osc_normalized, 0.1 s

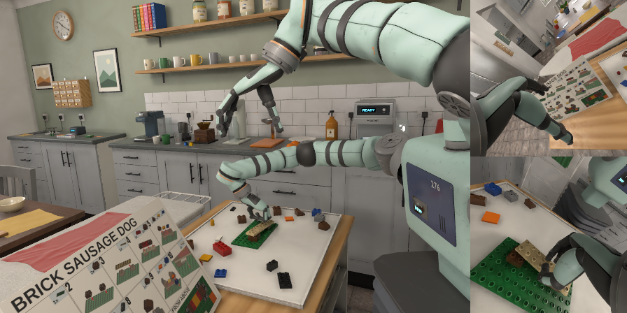R 465 -370 909, -1 -26 -97, -86 49 -12, 2, tips 14 28 91, 16 48 92, 5 36 63. L 486 107 1300, 0 0 -100, -100 0 0, 81, tips 13 10 103, 18 -89 104, 3 -90 105. Base. Camera 494 699 1385, 4 -97 -22, -100 -3 -6

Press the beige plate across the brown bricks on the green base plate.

[0.000, 0.000, 0.000, 0.000, 0.000, 0.000, 1.00, 0.000, 0.011, 0.001, -0.001, -0.007, -0.003, 0.000, 0.000, 0.000, 0.000, 0.000, 0.000, 0.000, 0.000, 0.000, -1.00, 0.000, 0.000, 0.000, 0.000, 0.000, 0.000, 0.000, 0.000, 0.000, 0.000, 0.000, 0.000]
